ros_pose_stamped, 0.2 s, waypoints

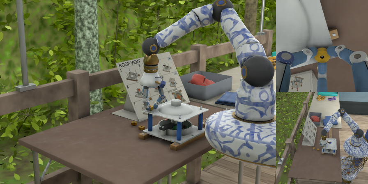R 483 -98 139, 0 0 -100, 95 31 0, 22, tips 0 -18 147, 17 9 146, -17 10 146. Base. Camera 44 1471 665, 29 -92 -27, -95 -30 0
pose: {position: {x: 0.4825, y: -0.0977, z: 0.1392}, orientation: {x: 0.589, y: 0.808, z: -0.002, w: 0.001}}
gripper: {position: 0.0223}
thumb: {thumb_x: 0.0000, thumb_y: -0.0181, thumb_z: 0.1466}
index: {index_x: 0.0172, index_y: 0.0090, index_z: 0.1460}
middle: {middle_x: -0.0171, middle_y: 0.0103, middle_z: 0.1457}
base: {forward: 0.0000, left: 0.0000, turn_left: 0.000}

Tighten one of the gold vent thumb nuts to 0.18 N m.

pose: {position: {x: 0.4832, y: -0.0981, z: 0.1400}, orientation: {x: 0.753, y: 0.658, z: 0.000, w: 0.000}}
gripper: {position: 0.0076}
thumb: {thumb_x: 0.0000, thumb_y: -0.0075, thumb_z: 0.1420}
index: {index_x: 0.0040, index_y: 0.0025, index_z: 0.1392}
middle: {middle_x: -0.0063, middle_y: 0.0031, middle_z: 0.1403}
base: {forward: -0.0001, left: -0.0001, turn_left: 0.000}
